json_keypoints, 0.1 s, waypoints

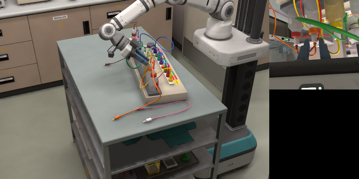R 623 237 181, -67 41 -62, -52 -85 0, 21. Base. Camera 1173 1487 924, -30 -78 -55, -92 38 -3
{"arm": {"points": [703.3, 188.1, 256.3, 634.1, 254.7, 181.6, 612.6, 219.3, 181.3]}, "base": [0.0, 0.0, 0.000]}

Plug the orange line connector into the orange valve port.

{"arm": {"points": [739.6, 199.0, 286.1, 690.8, 262.9, 193.5, 668.4, 218.1, 188.2]}, "base": [0.2, 0.0, 0.000]}
